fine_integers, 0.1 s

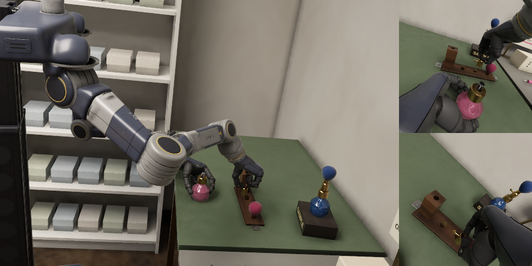R 611 -206 74, 1 0 -100, 100 -6 1, 0, tips 17 37 105, 19 54 107, 7 43 66, -10 41 58, -22 41 53. L 487 -128 31, 4 -82 -57, -100 -4 0, 53, tips 16 -11 124, 24 -80 126, 7 -79 125, -10 -40 62, -20 -39 56. Base. Camera 92 -1174 697, 31 87 -38, 95 -28 11
61150,-20555,7376,22822,21487,127,0,1745,3695,10532,1882,5433,10732,663,4345,6603,-987,4061,5841,-2158,4052,5326,48702,-12802,3143,16824,-16105,8809,5346,1568,-1125,12436,2371,-8009,12571,661,-7933,12517,-970,-3998,6154,-2050,-3922,5571,0,0,0

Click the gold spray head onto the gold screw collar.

57343,-18434,10410,23063,21132,273,0,1799,4330,10246,1991,4802,10370,659,4342,6480,-991,4160,5675,-2145,4168,5222,48686,-12820,2973,16844,-16102,8785,3890,1600,-2701,12302,2274,-7258,12522,634,-7200,12395,-976,-4004,5943,-2052,-3922,5398,-22,-6,1
